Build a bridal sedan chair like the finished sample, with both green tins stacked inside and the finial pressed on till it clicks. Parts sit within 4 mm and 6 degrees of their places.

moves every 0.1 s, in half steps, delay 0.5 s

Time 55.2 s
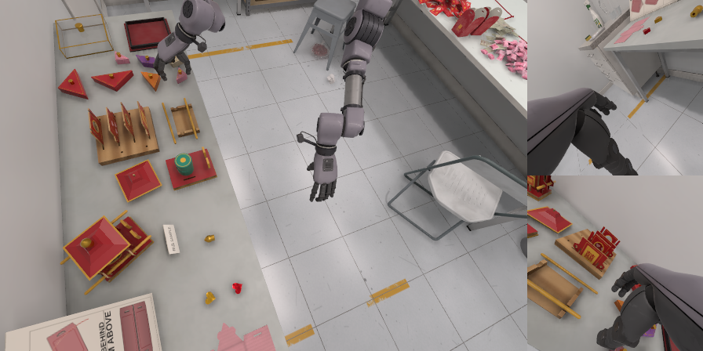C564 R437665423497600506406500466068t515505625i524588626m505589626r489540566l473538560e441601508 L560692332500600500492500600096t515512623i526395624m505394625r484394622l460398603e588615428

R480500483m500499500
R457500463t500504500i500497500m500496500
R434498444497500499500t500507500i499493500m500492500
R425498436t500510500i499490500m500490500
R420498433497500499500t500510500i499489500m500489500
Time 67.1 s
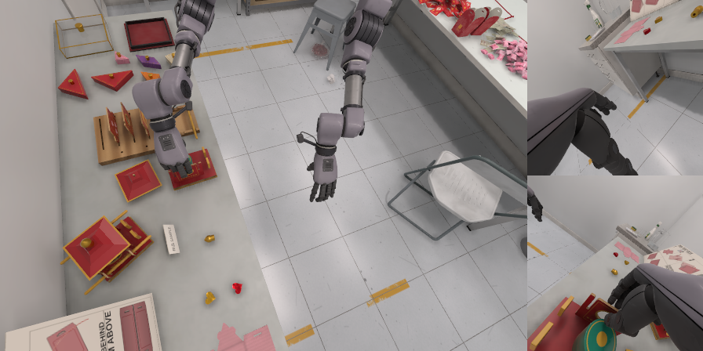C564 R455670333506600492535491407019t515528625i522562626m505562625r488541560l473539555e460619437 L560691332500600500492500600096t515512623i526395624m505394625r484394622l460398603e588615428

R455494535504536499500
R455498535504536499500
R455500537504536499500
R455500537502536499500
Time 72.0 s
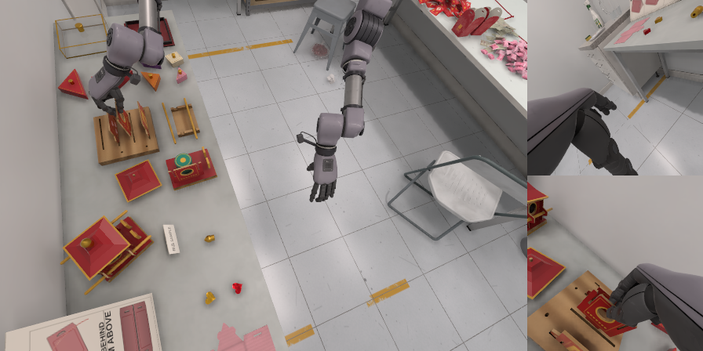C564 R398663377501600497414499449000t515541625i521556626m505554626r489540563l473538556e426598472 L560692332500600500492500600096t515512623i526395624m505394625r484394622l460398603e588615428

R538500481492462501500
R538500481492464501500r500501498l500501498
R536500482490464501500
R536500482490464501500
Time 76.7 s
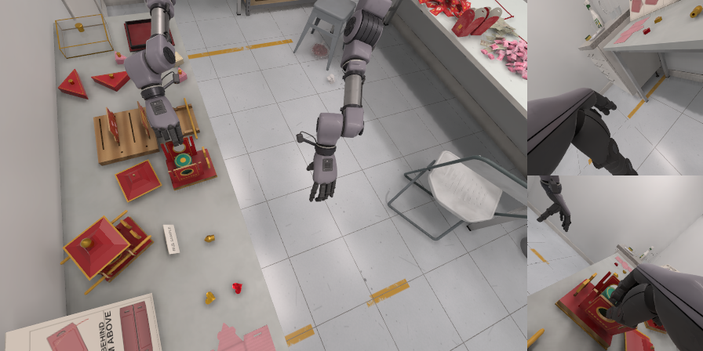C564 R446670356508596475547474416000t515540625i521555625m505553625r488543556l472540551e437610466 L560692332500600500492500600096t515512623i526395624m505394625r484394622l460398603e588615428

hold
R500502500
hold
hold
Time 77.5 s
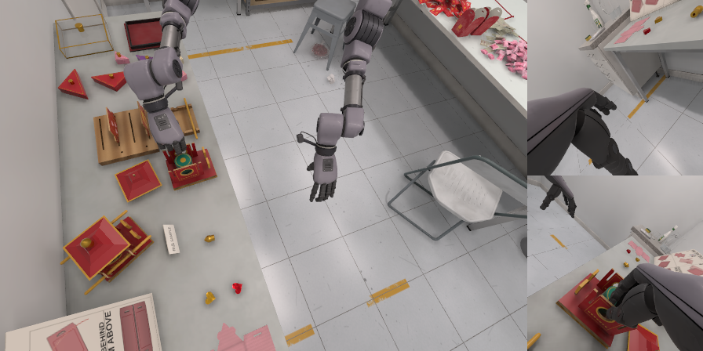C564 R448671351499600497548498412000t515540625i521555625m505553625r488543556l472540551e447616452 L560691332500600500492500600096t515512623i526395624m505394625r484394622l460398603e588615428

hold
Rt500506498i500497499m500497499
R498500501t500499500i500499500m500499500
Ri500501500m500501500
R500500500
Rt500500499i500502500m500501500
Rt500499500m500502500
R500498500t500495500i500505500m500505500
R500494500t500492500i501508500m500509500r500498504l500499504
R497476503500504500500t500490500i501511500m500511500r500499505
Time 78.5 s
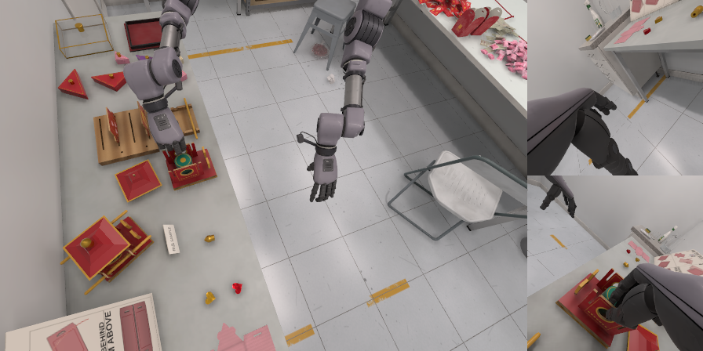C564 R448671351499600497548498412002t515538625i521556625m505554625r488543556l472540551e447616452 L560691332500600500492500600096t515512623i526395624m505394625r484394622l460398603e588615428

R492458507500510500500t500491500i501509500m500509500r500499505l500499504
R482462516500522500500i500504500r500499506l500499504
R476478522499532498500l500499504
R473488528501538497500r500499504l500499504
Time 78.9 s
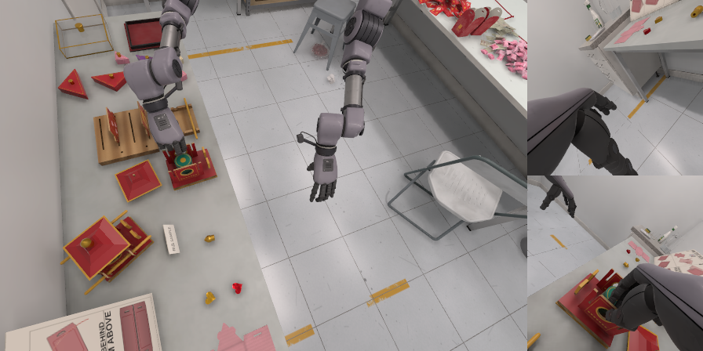C564 R448670351499600497548498412008t515535625i522559625m505558625r488543556l472540551e447616452 L560691332500600500492500600096t515512623i526395624m505394625r484394622l460398603e588615428

R471492526501540497500l500499502
R468494525500540500500l500499501
R469498527500540500500
R471500528500540500500
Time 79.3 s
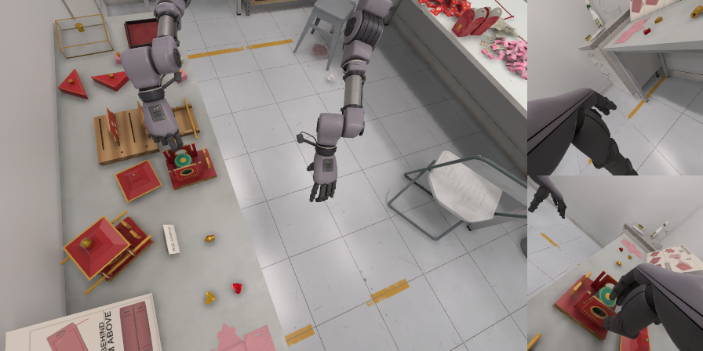C564 R445663354499600497534498406028t515525625i522569625m505568625r489541564l473539557e441613459 L560691332500600500492500600096t515512623i526395624m505394625r484394622l460398603e588615428

R472500526499538498500
R471502526501538497500
R471502526502538499500
R471500526500540500500
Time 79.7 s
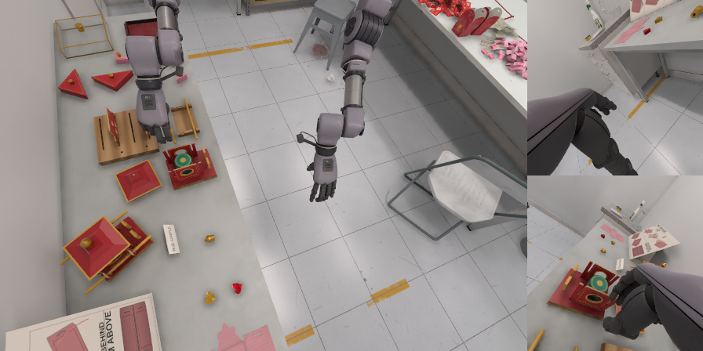C564 R438662360499600498505498400028t515525625i522568625m505568625r489540566l473538559e437610467 L560691332500600500492500600096t515512623i526395624m505394625r484394622l460398603e588615428

R471500526500540500500
R469500527502540499500
R470500524502538499500
R471502526500538500500
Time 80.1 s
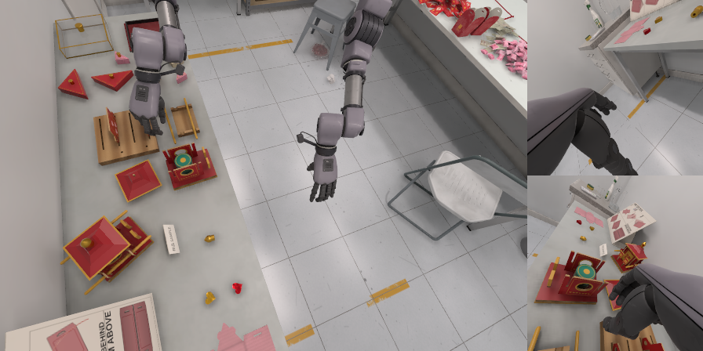C564 R433662365500600498480498402028t515525625i522568625m505568625r489540566l473538559e435608471 L560691332500600500492500600096t515512623i526395624m505394625r484394622l460398603e588615428

R471504528500540500500
R471506526502538499500
R471508526502538499500
R471510526500540500500
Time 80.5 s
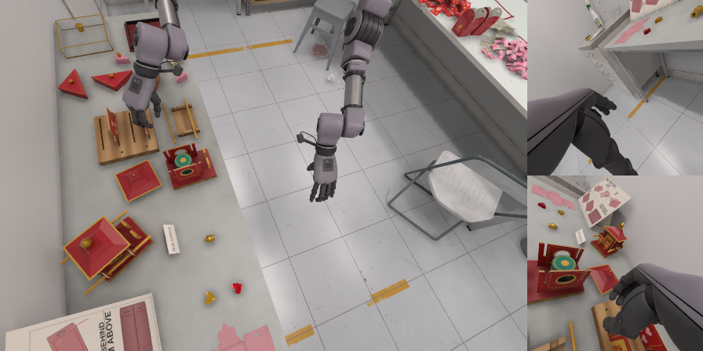C564 R425662371500600499449499414028t515525625i522568625m505568625r489540566l473538559e433606475 L560691332500600500492500600096t515512623i526395624m505394625r484394622l460398603e588615428

R471512526500540500500
R471512526502540499500
R472512524503536501500
R477510520503530501500
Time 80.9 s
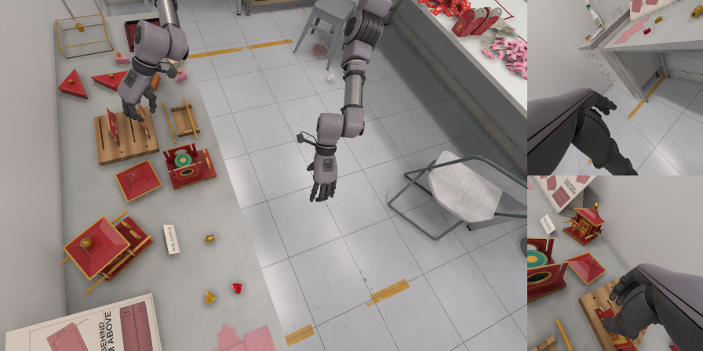C564 R420663376500600499429500429028t515525625i522568625m505568625r489540566l473538559e433605477 L560691332500600500492500600096t515512623i526395624m505394625r484394622l460398603e588615428

R482508516500522500500
R490504509500512500500
hold
hold
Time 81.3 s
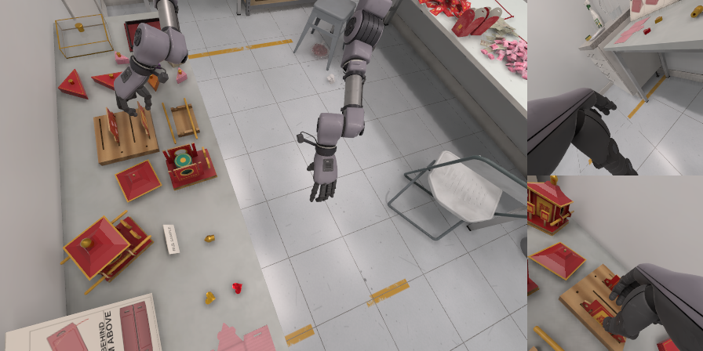C564 R413665383500600500410500456028t515525625i522568625m505568625r489540566l473538559e434607476 L560691332500600500492500600096t515512623i526395624m505394625r484394622l460398603e588615428

R500516500t500503500i500498500m500498500
R500532500t500507500i500495500m500495500
R502538499500502500500m500495500
R500530500t500506500i500495500m500495500
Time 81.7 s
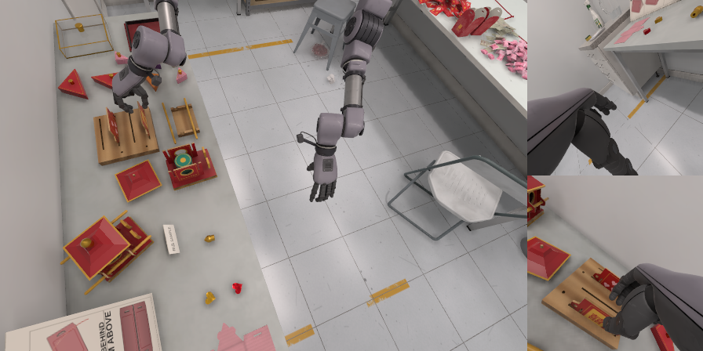C564 R410666385500600500406500466028t515525625i522568625m505568625r489540566l473538559e435607476 L560692332500600500492500600096t515512623i526395624m505394625r484394622l460398603e588615428

R500516500t500506500i500495500m500495500
Rt500506500i500495500m500495500
Rt500506500i500495500m500495500
Rt500506500i500495500m500495500
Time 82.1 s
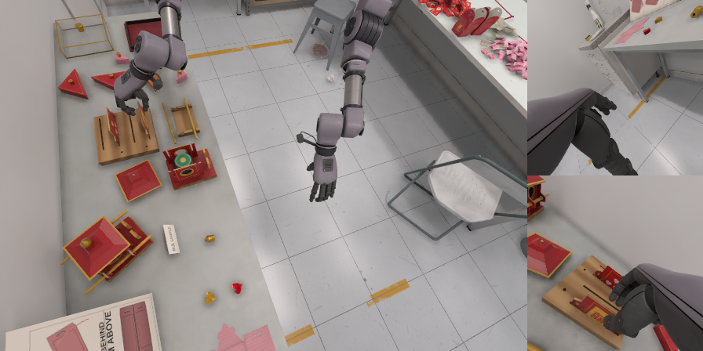C564 R411671385500600500406500466021t515529625i522565625m505565625r489540566l473538559e437610476 L560691332500600500492500600096t515512623i526395624m505394625r484394622l460398603e588615428

Rt500506500i499495500m500495500
Ri499494500m500495500
Rt501503499i500497500m500499499
R500498500t501508497i500498499m500497498
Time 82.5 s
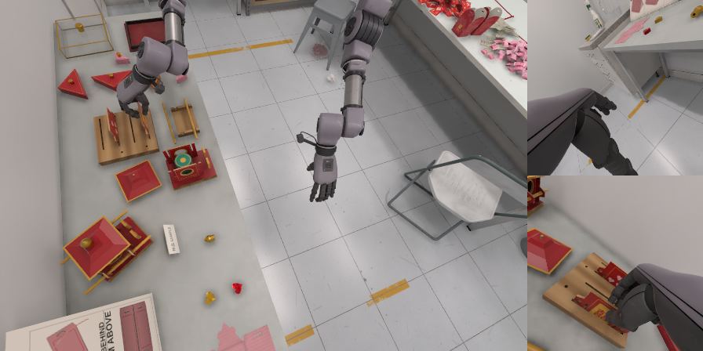C564 R411674385500600500406500466007t515537625i521559625m505558625r489540566l473537559e441613475 L560691332500600500492500600096t515512623i526395624m505394625r484394622l460398603e588615428

R500478500t502513495i500496497m500496497r500500497l500500498
R503454497t502514495i500495497m500494497
R519434481i500494497r500500497l500500497
R540424466500498500500r500500497
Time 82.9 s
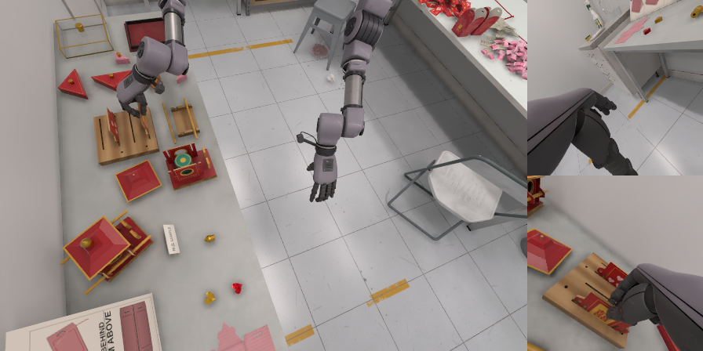C564 R411674385500600500406500466001t514539626i521555626m505555626r489540566l473537559e440613475 L560691332500600500492500600096t515512623i526395624m505394625r484394622l460398603e588615428

R552418458t501512496l500500498
R556422457r500500497l500500498
R560430451
R567446447502498499500r500501497l500501498
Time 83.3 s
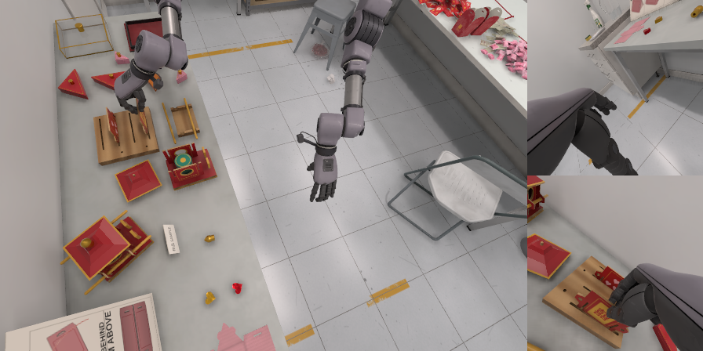C564 R411667385500600500406500466000t515541625i521556625m505555625r489540563l473538558e437610476 L560692332500600500492500600096t515512623i526395624m505394625r484394622l460398603e588615428

R575470440
R582490434500498500500r500501498l500501498
R586502433500498500500
R586504433r500501498l500501498
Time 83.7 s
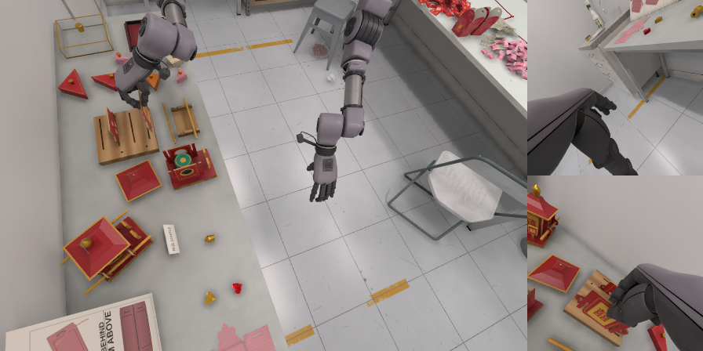C564 R424649374500600500406500466000t515541625i521556625m505555625r489540560l473538555e443615464 L560692332500600500492500600096t515512623i526395624m505394625r484394622l460398603e588615428

R584508433500498500500
R579514437
R563514453
R541508470
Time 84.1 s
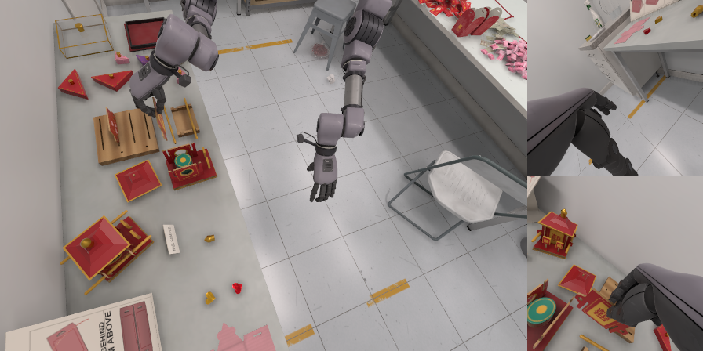C564 R438645363500600500407500464000t515541625i521556625m505555625r488542557l473539553e460624451 L560691332500600500492500600096t515512623i526395624m505394625r484394622l460398603e588615428

R522504483
R512502490
R505502496500498500500
hold
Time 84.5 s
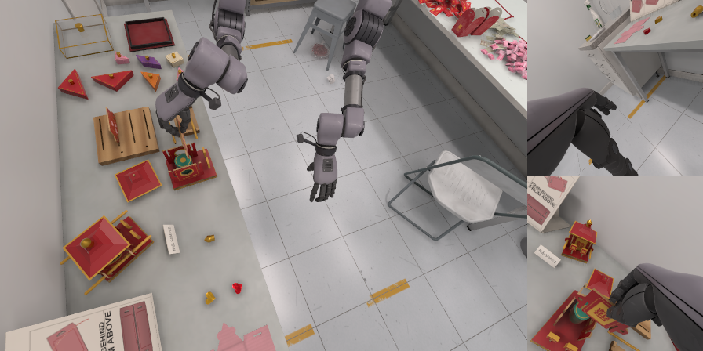C564 R456647349500600501407501463000t515541625i521556625m505555625r488542556l472539551e484626435 L560691332500600500492500600096t515512623i526395624m505394625r484394622l460398603e588615428

hold
hold
hold
R500510500501496504500
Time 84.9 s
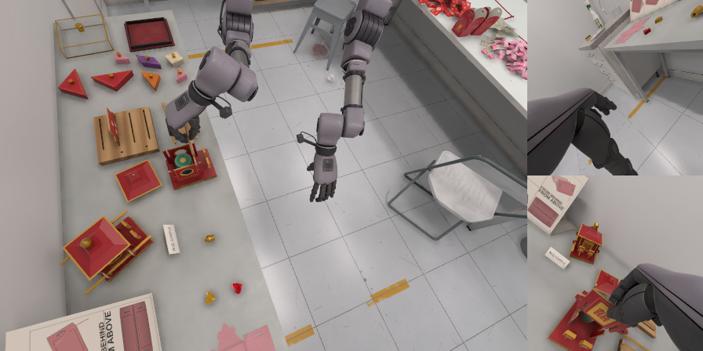C564 R460647345500600501407500463000t515541625i521556625m505555625r488542556l472539551e491625432 L560691332500600500492500600096t515512623i526395624m505394625r484394622l460398603e588615428

R502522499502492506500
R503536501502494506500
R502546499
R500548500
R500548500
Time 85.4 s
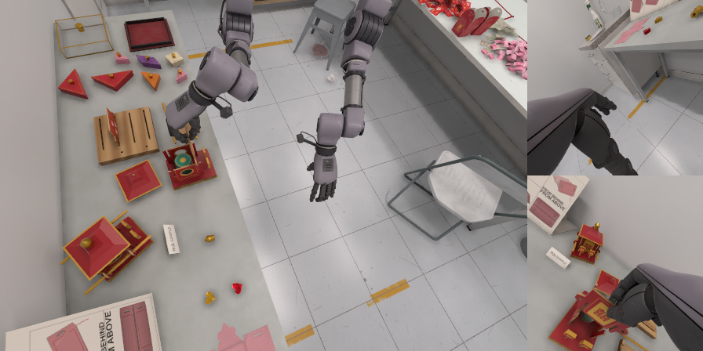C564 R460648345500600501407500462000t515541625i521556625m505555625r488542556l472539551e491625432 L560691332500600500492500600096t515512623i526395624m505394625r484394622l460398603e588615428

R500550500
R500556500
R500550500
R500540500
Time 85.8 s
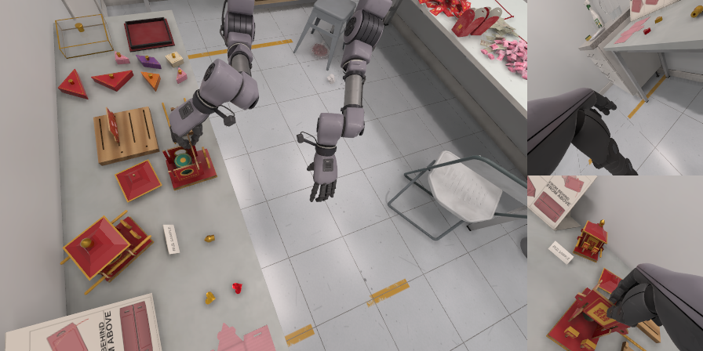C564 R460656345496600502409498459000t515541625i521556625m505555625r488542556l472539551e492626434 L560691332500600500492500600096t515512623i526395624m505394625r484394622l460398603e588615428

R500522500
hold
hold
hold
